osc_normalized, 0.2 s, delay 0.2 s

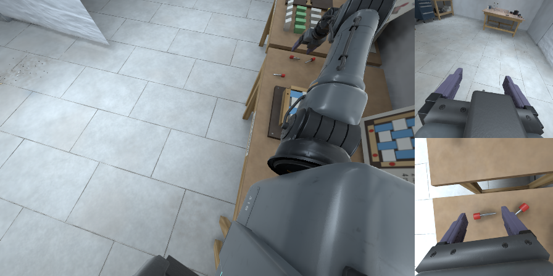R 66 -979 60, 16 -34 -93, -95 -30 -5, 76. L 566 425 322, 88 31 -35, 32 -95 -2, 94. Base. Head -62 69. Camera 186 -49 619, 17 -32 -93, -88 -47 0

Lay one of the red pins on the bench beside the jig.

[0.013, -0.007, -0.097, 0.000, 0.000, 0.000, -0.62, 0.000, 0.000, 0.000, 0.000, 0.000, 0.000, -1.00, 0.000, 0.000, 0.000, 0.000, 0.000]
